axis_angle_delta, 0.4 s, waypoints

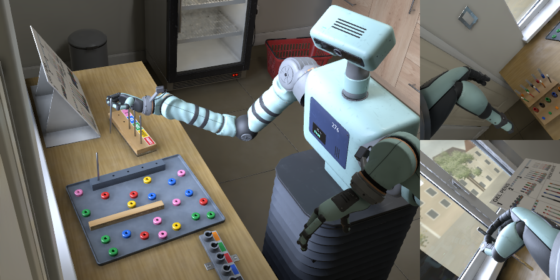R 623 -435 232, 88 46 16, 46 -89 0, 0, tips 14 31 89, 16 43 91, 5 37 54. L 404 389 426, 0 0 -100, -100 0 0, 81, tips 13 10 103, 18 -89 104, 3 -90 105. Base. Camera 889 870 1137, -34 -71 -62, -92 39 6

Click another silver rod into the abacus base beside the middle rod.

right position: -2.2 -9.1 -0.7; rotation: 0.09 -0.18 0.98 5.4; gripper: 0.0; thumb: 0.1 0.9 -0.5; index: 0.2 -0.9 -0.5; middle: 0.0 0.1 -0.1
left position: 0.0 -0.1 0.0; rotation: 0.40 0.88 -0.28 0.1
base: 0.0 0.0 0.0
